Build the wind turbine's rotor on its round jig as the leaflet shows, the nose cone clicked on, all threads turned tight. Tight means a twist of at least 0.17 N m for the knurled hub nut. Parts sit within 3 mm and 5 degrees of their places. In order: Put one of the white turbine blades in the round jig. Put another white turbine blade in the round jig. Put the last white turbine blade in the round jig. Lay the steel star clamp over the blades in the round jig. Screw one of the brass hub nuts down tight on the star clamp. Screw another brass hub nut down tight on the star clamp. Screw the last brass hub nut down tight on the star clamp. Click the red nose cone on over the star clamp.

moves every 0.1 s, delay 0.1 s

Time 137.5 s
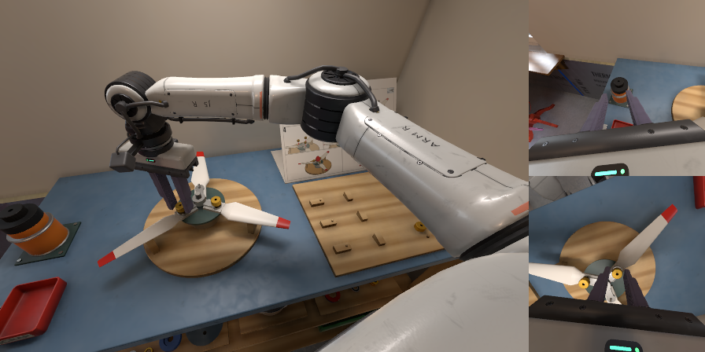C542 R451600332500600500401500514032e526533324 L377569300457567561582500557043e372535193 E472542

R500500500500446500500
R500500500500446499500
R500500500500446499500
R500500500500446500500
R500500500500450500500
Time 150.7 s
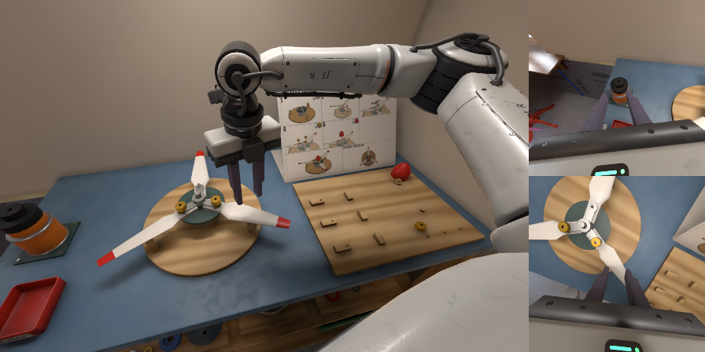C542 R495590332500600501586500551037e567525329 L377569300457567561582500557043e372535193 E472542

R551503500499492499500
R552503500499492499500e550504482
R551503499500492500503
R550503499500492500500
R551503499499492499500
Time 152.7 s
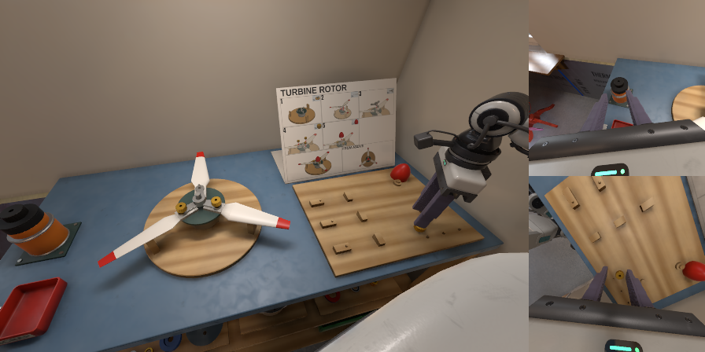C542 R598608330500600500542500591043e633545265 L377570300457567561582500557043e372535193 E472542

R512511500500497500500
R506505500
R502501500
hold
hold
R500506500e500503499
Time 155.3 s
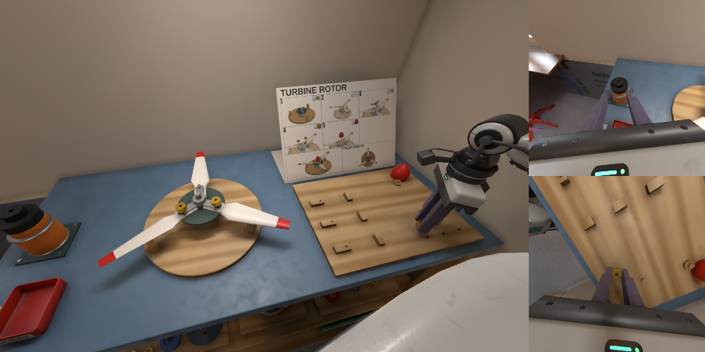C542 R603615331500600500538500592023e633545262 L377570300457567561582500557043e372535193 E472542

R484458502500495500500e498502513
R471462504500491500500
R459475506500488499500
R451488507499486500500
R447494508499484500500
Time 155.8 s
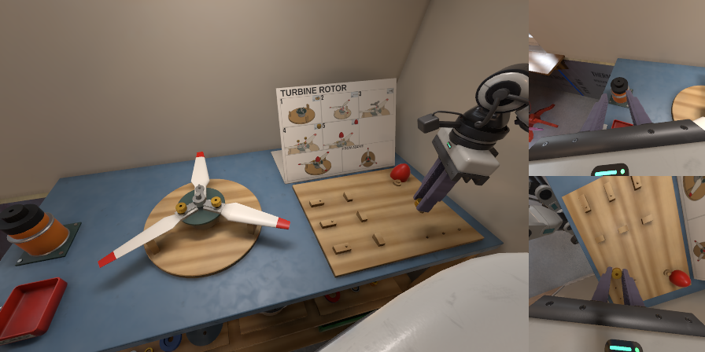C542 R591596332500600501527499596023e632544271 L377570300457567561582500557043e372535193 E472542

R447496508500484501500
R447497508500484501500
R447496507500484501500
R447496508501485501500
R447496508500485501500
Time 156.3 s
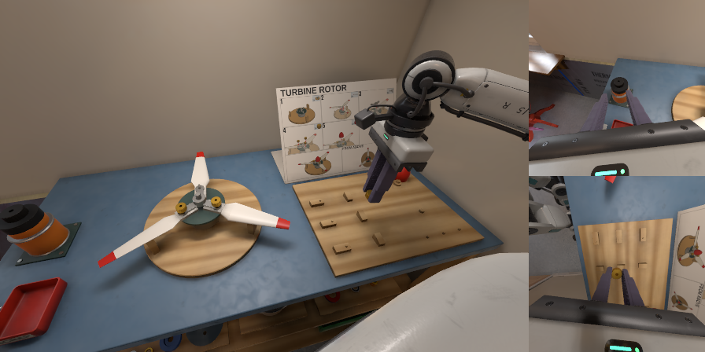C542 R561593336501600500496500600023e622538294 L377570300457567561582500557043e372535193 E472542

R448496508500484501500e467488537
R447496508500484501500
R447495508501484500500
R447496507500484500500
R448496508500484501500
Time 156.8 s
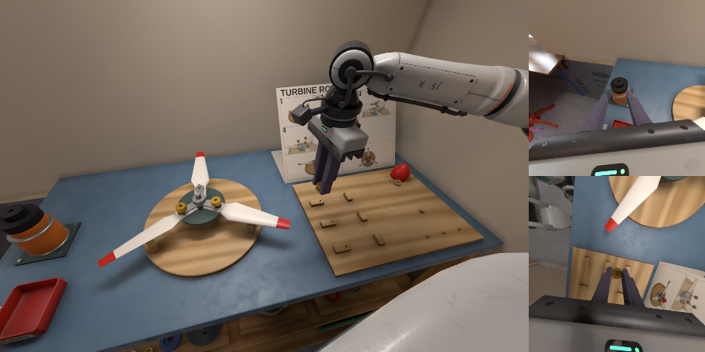C542 R532591341501600500467500594023e602532316 L377570300457567561582500558043e372535193 E472542

R448496508501485501500
R448496508501485501500e454491518
R447496508500484501500
R447495508500484501500
R447496507501484500500
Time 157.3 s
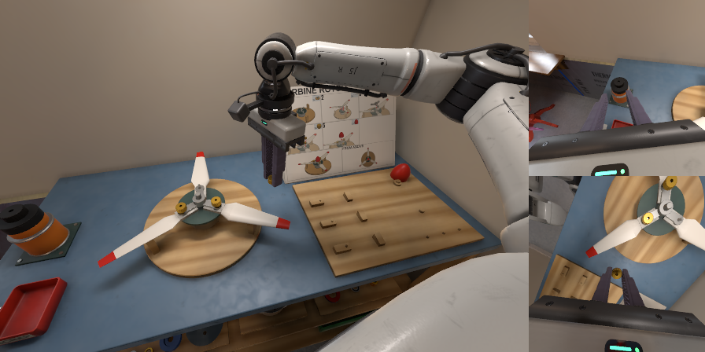C542 R503589345500600499440501580023e575528328 L377570300457567561582500558043e372535193 E472542

R448496508501484500500
R448497508501484501500
R448499508501485501500
R448502508501485501500
R453506508501485501500
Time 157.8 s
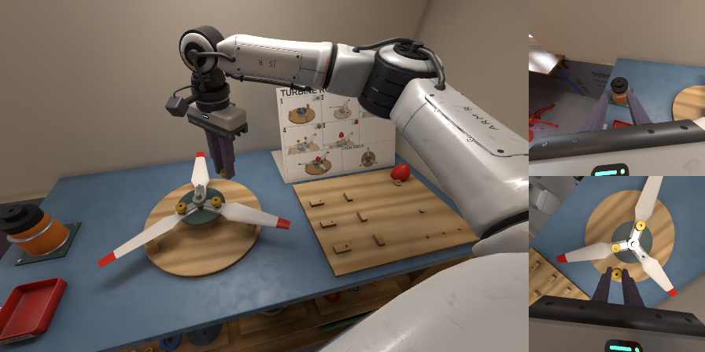C542 R474587349501600500419501558023e545527329 L377570300457567561582500558043e372535193 E472542

R461510507501486501500
R477512505501490501500
R492513503500494500500
R500509502500497500500
hold
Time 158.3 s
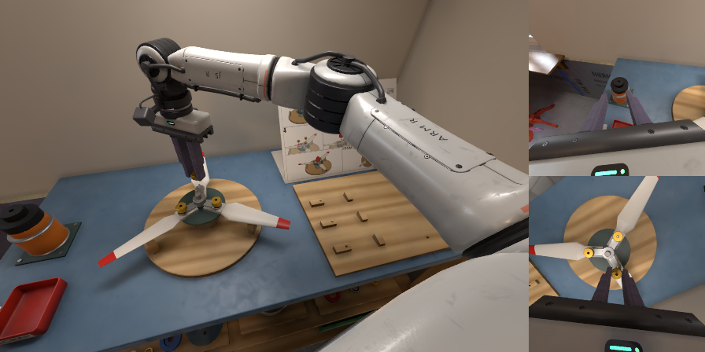C542 R457593352500600500408500539023e526530324 L377570300457567561582500557043e372535193 E472542

hold
hold
R500503500
R500507500
R500510500
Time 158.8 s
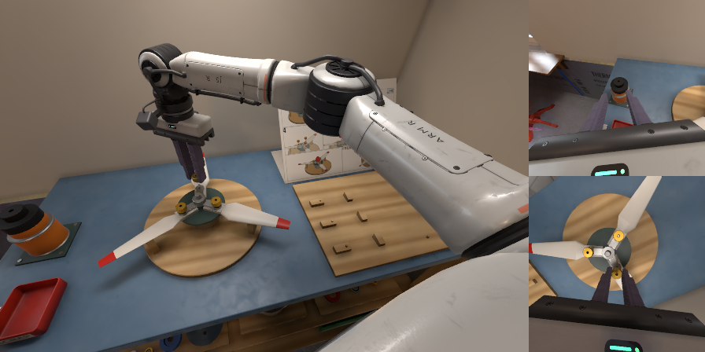C542 R457595352500600500408500538023e527531325 L377570300457567561582500557043e372535193 E472542

R500510500
R500510500
R500509500
R500505500
hold
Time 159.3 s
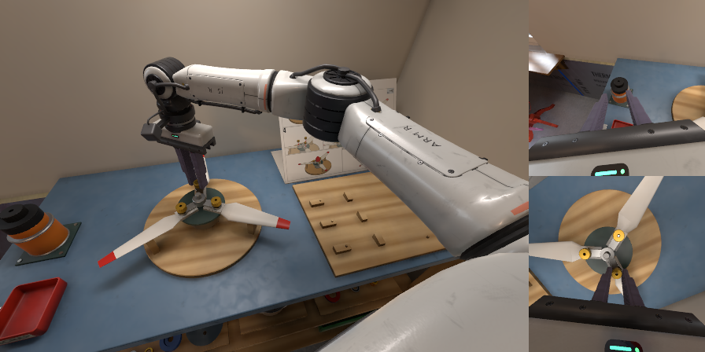C542 R457600352500600500408500539023e527533325 L377570300457567561582500557043e372535193 E472542

hold
R500502500500522500500
R500502500500544500500
R500502500500551500500
R500501500500552500500
R500501500500553500500
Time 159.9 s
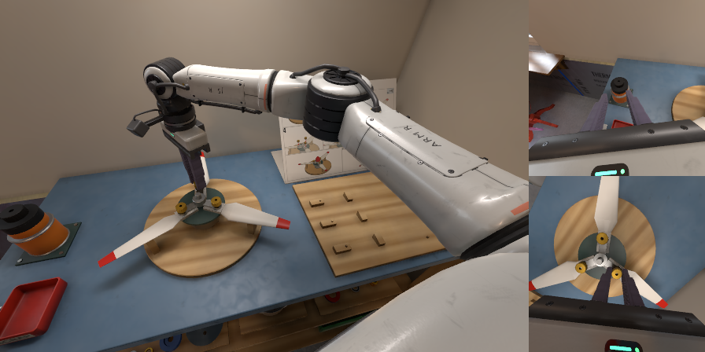C542 R457600352500600500439500579023e527533325 L377570300457567561582500557043e372535193 E472542

R500501500500553500500
R500501499500552500500
R500501499500552500500e500496500
R500501499500552500500
R500501499500552500500
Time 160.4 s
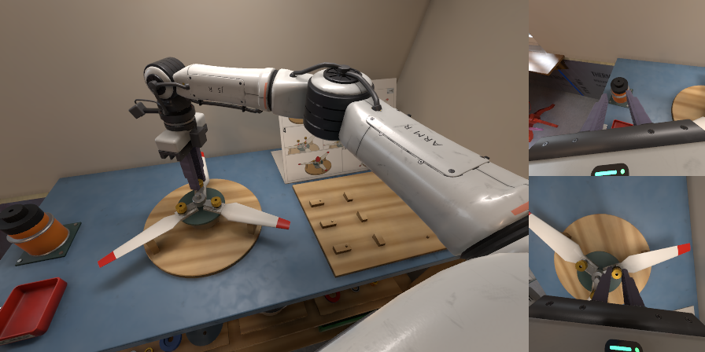C542 R457600352500600500533500594023e527532325 L377570300457567561582500557043e372535193 E472542

R500501499500552500500
R500501499500552500500
R500501499500552500500
R500501499500552500500
R500501499500552500500
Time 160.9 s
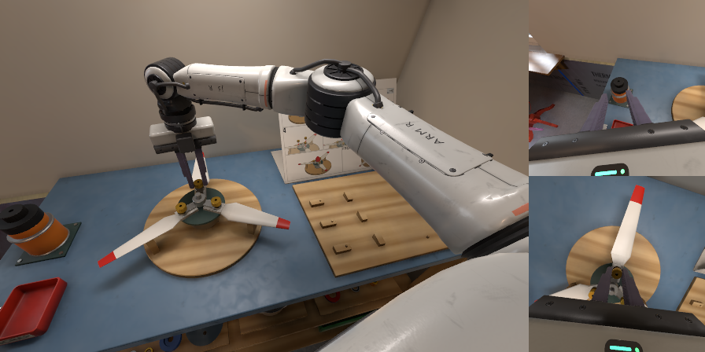C542 R457600352500600500597500524023e527531325 L377570300457567561582500557043e372535193 E472542

R500501499500552500500
R500501499500552500500
R500501499500552500500
R499501499500552500500
R499500499500552500500
